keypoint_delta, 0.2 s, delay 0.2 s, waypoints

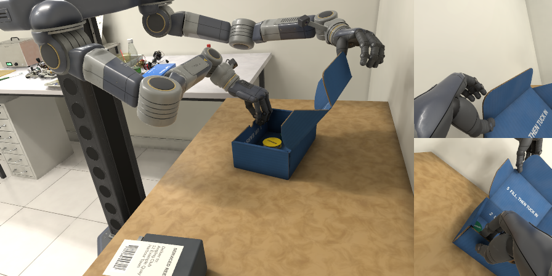R 118 424 894, 18 98 -10, 87 -21 -44, 0, tips 16 40 124, 22 52 126, 5 52 124, -12 51 121, -28 51 109. L 333 253 769, -17 68 -72, -40 62 68, 49, tips 15 -15 124, 21 -78 125, 4 -79 126, -12 -79 122, -27 -81 109. Base. Camera 1246, -6 46 88, 99 12 0

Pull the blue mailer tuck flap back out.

R500500500496501503504499499t503526487i497483492m500495497r501497499l500500500 L490494506502497497498502503t500497500i500499500m500499500r500500500l500500500 B500500499
